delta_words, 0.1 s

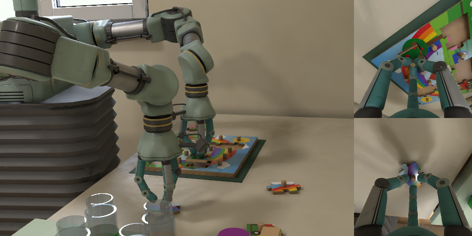R -52 403 928, -1 100 0, -63 0 -78, 21, tips 0 -18 147, 16 10 146, -16 9 147. L 39 388 1183, 0 100 1, -93 -1 36, 7, tips 0 11 146, 10 -6 146, -10 -6 146. Base. Camera 439, -1 24 97, 100 5 0

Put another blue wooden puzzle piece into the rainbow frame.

R down 13 tipaway 0 close 9t500504500i496498500m504497500 L down 11 away 1 tipaway 0 close 7t500494497i491506494m509504495 B500500500
